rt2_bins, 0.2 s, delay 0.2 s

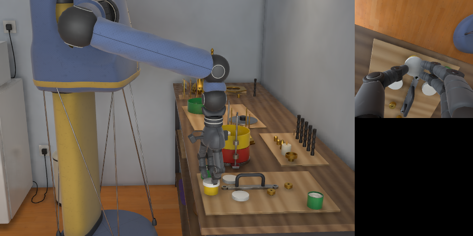R 623 -676 70, -1 1 -100, -47 88 2, 27, tips 0 -24 175, 15 25 176, -15 25 176. Base. Camera 753 -2024 677, -17 94 -29, 98 18 0

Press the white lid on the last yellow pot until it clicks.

0 127 129 131 128 128 128 219 128 126 129 128 129 129 128 129 128 128 128 128
